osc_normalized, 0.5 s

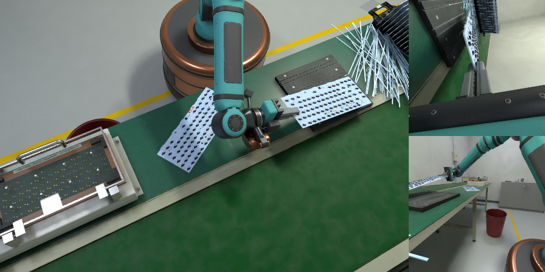R 715 445 895, -59 78 -20, -14 14 98, 3. Camera 1344 334 1780, -46 -12 -88, -31 95 3

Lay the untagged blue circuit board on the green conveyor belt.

[0.604, 0.359, -0.027, -0.008, -0.004, -0.002, 1.00]
